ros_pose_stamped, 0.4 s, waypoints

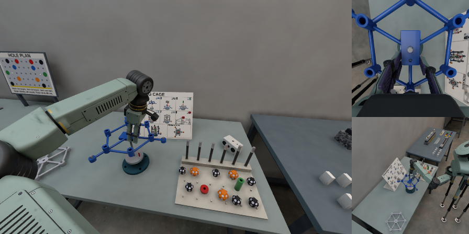R 712 45 197, 10 22 -97, 92 -40 0, 44. Base. Camera 242 -22 580, 81 -21 -55, -25 -97 0
pose: {position: {x: 0.7119, y: 0.0451, z: 0.1967}, orientation: {x: -0.830, y: -0.544, z: -0.103, w: 0.067}}
gripper: {position: 0.0436}
base: {forward: 0.0000, left: 0.0000, turn_left: 0.000}

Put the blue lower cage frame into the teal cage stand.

pose: {position: {x: 0.7119, y: 0.0451, z: 0.1252}, orientation: {x: -0.831, y: -0.542, z: -0.106, w: 0.070}}
gripper: {position: 0.0340}
base: {forward: 0.0002, left: 0.0002, turn_left: 0.000}
